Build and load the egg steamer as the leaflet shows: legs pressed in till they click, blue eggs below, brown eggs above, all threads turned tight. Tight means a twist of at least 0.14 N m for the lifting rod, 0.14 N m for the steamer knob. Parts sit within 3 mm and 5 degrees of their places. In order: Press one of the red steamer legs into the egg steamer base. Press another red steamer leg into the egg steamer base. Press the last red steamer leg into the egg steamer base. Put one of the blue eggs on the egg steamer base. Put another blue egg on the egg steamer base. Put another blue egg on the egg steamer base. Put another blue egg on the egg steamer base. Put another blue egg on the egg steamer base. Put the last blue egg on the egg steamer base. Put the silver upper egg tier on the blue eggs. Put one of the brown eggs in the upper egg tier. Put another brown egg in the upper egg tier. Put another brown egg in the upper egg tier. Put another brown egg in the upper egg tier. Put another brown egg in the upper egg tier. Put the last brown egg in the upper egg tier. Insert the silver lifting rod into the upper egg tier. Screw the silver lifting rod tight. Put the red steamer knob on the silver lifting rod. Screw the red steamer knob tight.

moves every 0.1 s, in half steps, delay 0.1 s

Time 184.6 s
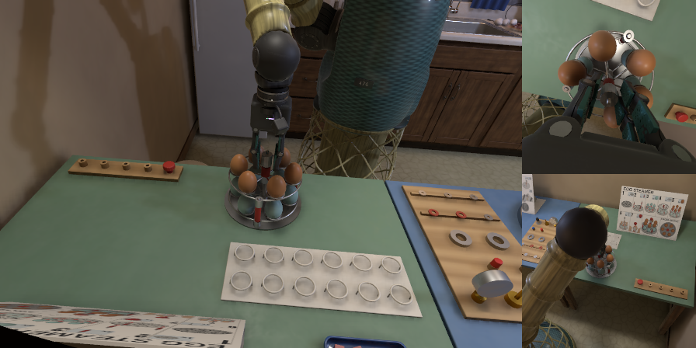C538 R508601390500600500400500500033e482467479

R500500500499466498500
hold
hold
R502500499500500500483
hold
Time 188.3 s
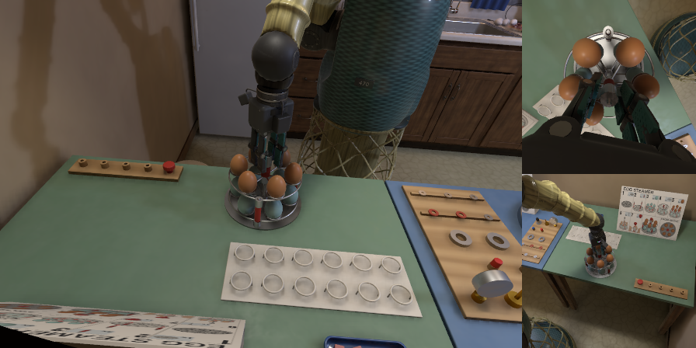C538 R509601390501600500584500554033e540453464

R501500502501496502500
R501500502500474500500
R500500500500448500500e451498514
R498500501500422500500
R500500500500406500500
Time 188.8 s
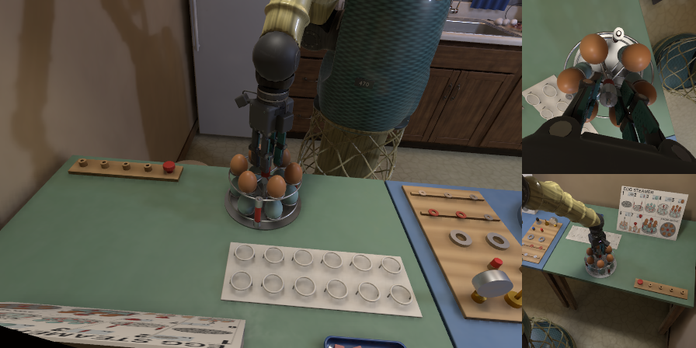C538 R509601390500600500566500575033e536453465

R502500499500398500500e414504525
R502500499500396500500
R500500500499398498500
R500498500499398498500
R502498499500398500500e411522524
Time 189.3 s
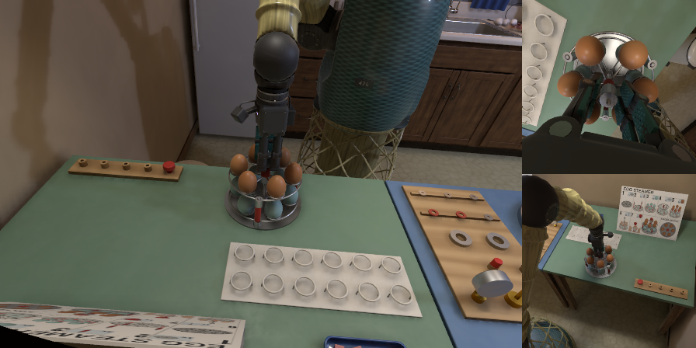C538 R509601390500600500476500597033e513455472

R500500500500398500500
R500500500500398500500
R501500502500398500500e417536520
R503500500500396500500
R499500498500400500500
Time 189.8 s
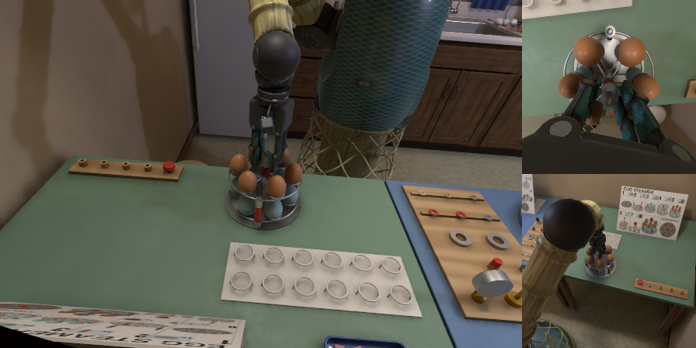C538 R509601390500600500406500534033e490462477

R500500500500416500500e437540512
R503500500500434500500
R502500499500462500500
hold
hold
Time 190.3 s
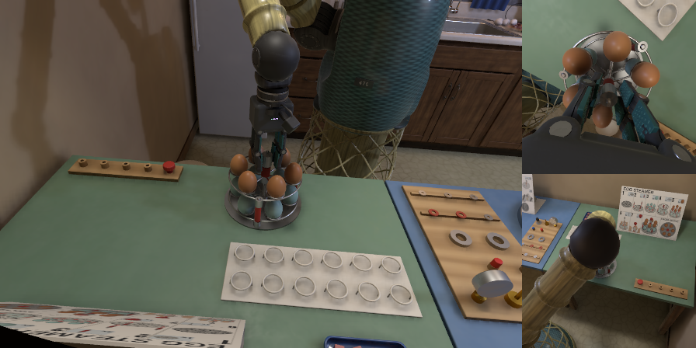C538 R508601390500600500403500475033e476471480

R501500502500502500482
hold
hold
hold
hold
R500500500500500500492
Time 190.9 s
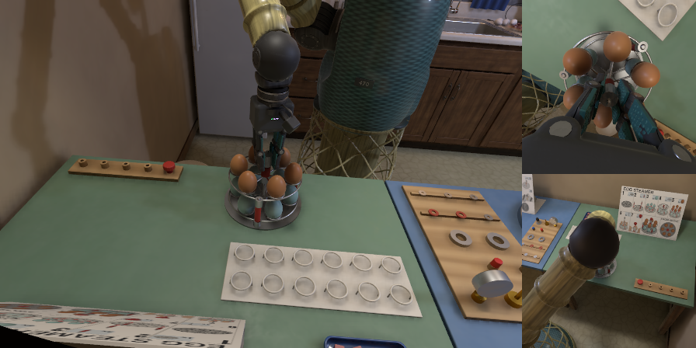C538 R509601390500600500403500475021e476471481

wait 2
R500500500500526500500
R501500502500556500500
R501500502500580500500e553468488
R500500500501596502500
R500500500503604500500
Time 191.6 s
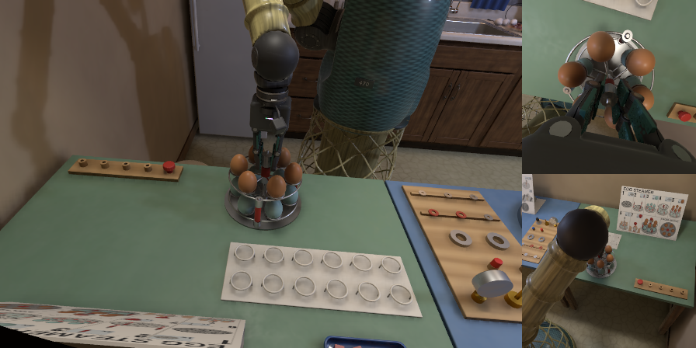C538 R508601390501600499402501521021e482466479

R501500502501604502500e585462476
R501500502502604503500
R500500500502604503500
R501500502501604502500e591476474
R501500502501604502500
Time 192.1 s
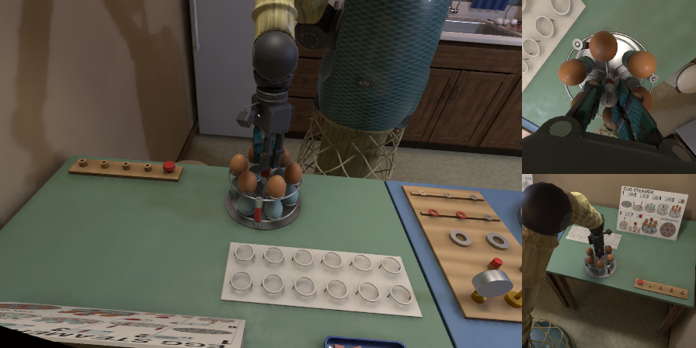C538 R509601390501600499464501593021e505456474

R500500500503604500500e588488474
R501500502504606502500
R501500502504604502500e591494472
R501500502501600502500
R501500502501586502500
